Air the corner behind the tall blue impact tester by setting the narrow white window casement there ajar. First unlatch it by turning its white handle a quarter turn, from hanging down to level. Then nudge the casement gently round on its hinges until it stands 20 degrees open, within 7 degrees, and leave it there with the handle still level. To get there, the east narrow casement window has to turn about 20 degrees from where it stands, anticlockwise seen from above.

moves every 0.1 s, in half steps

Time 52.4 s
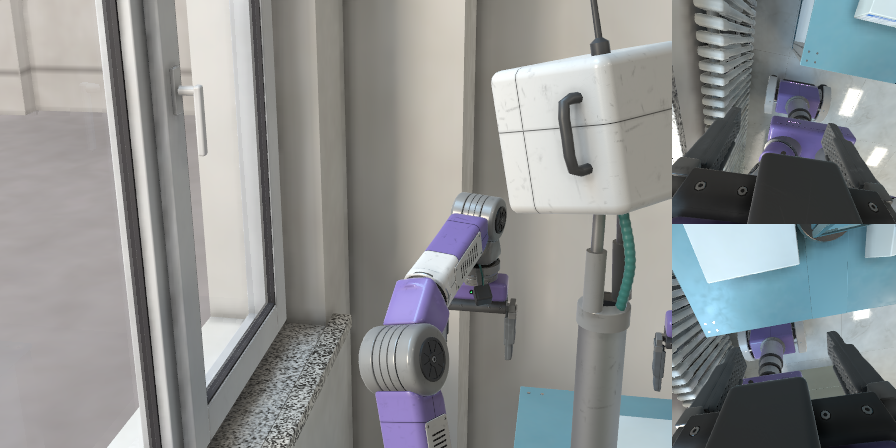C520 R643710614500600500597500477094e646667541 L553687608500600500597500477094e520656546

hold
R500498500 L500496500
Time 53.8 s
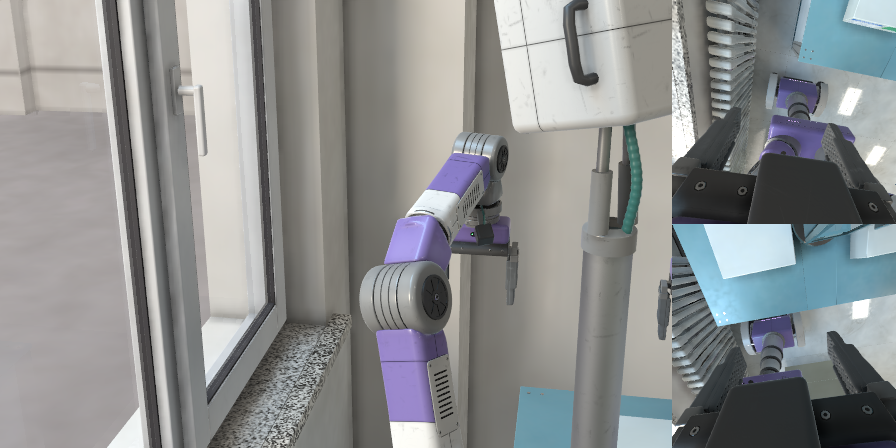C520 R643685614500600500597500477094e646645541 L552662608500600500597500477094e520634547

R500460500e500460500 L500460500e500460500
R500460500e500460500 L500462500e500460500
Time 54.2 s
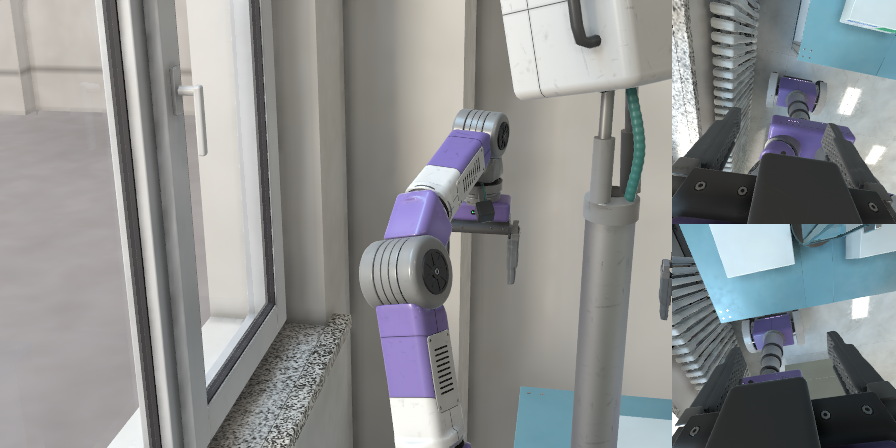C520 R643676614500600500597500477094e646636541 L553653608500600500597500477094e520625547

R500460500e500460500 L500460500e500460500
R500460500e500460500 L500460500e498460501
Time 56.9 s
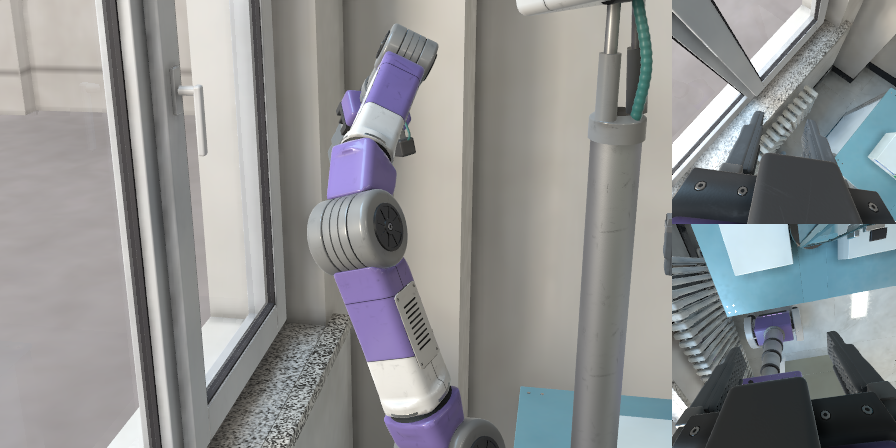C520 R643658614500600500597500477094e646614541 L501607621464577553592520534045e505604531

L414462526529478512500
L414464526531478510500
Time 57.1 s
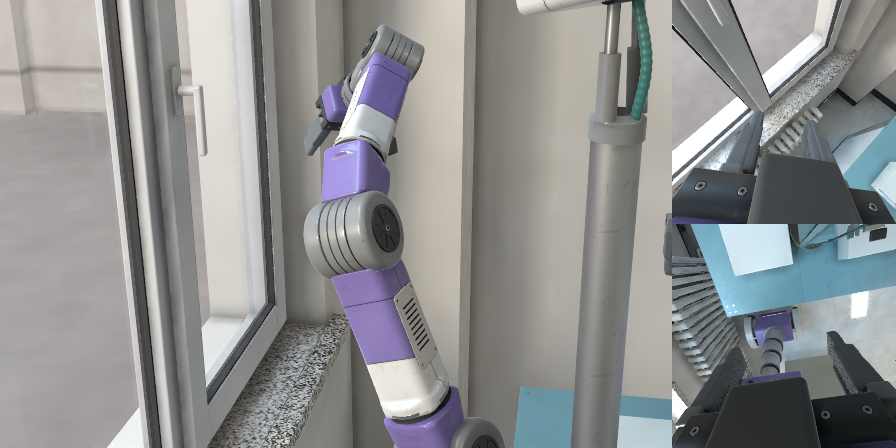C520 R643658614500600500597500477094e646614541 L492603624456569558588519544045e504605530

L414466526532478512500
L415470531531478513500
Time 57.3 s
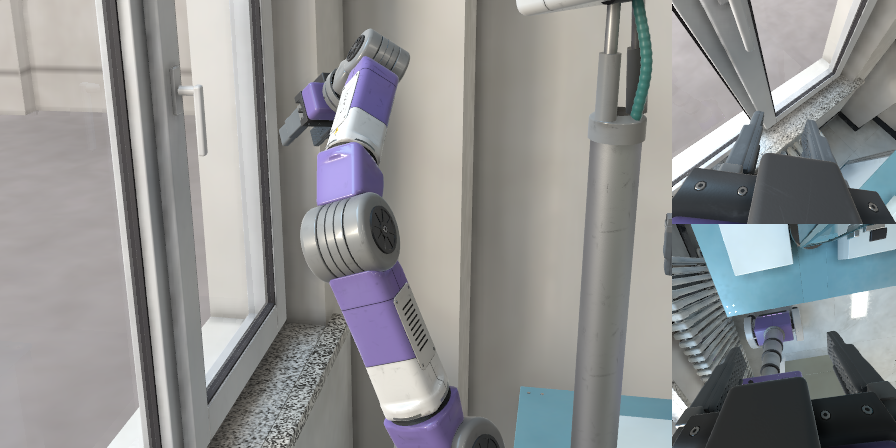C520 R643658614500600500597500477094e646614541 L482600627448559561583517554045e503605528

L416474532529478512500
L415478535531478510500
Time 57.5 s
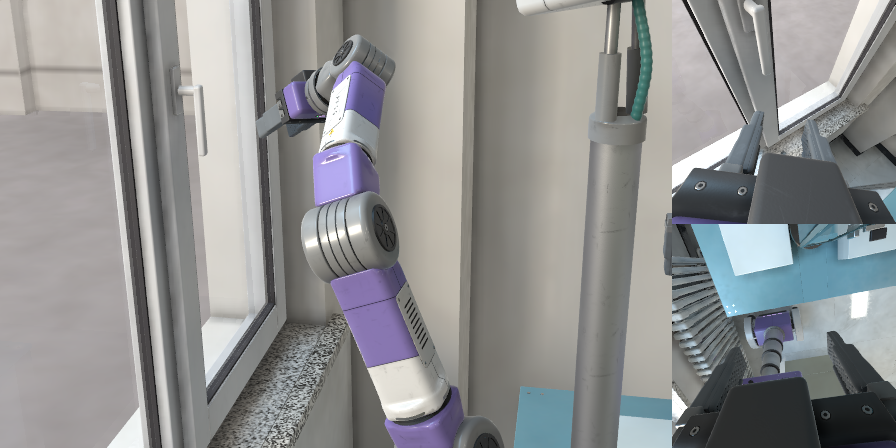C520 R643658614500600500597500477094e646614541 L473597630440550563577514562045e503605529

L416482537531478510500
L425490536529478512500
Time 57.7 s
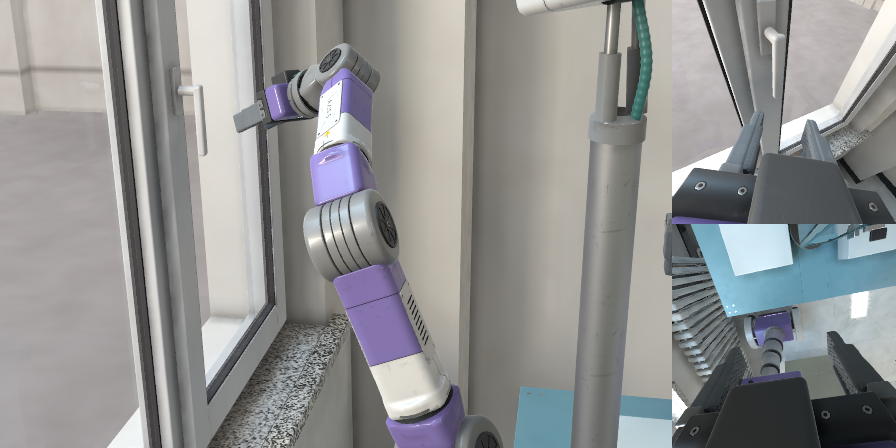C520 R643658614500600500597500477094e646614541 L463595634433540562571509570045e503605530

L437496535529478512500
L452500529526482509500
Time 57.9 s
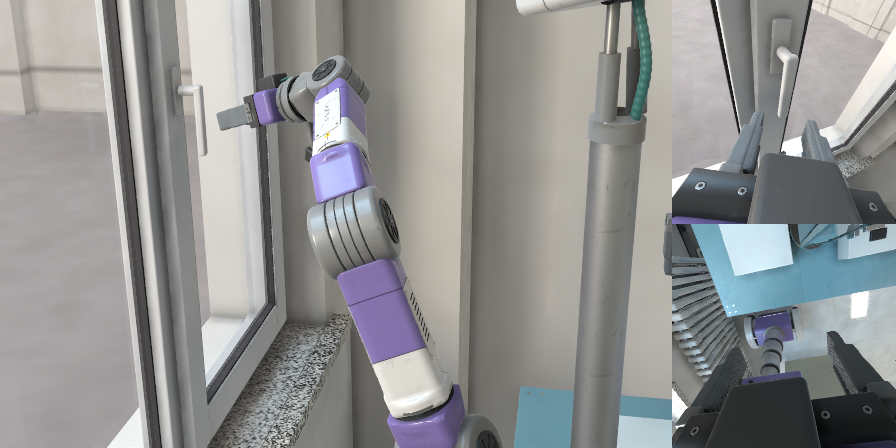C520 R643658614500600500597500477094e646614541 L457595638427531560565504576045e504605532

L467502522522486507500
L483502511513492506500
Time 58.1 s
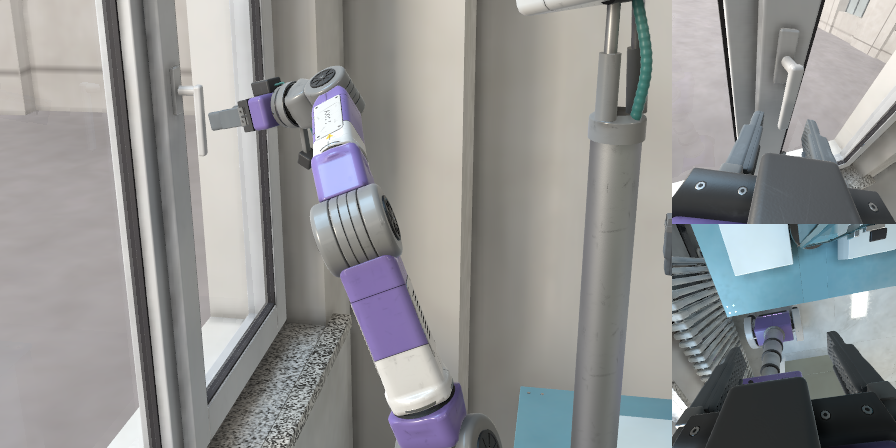C520 R643658614500600500597500477094e646614541 L454595640423525559561500579045e505605534

hold
hold
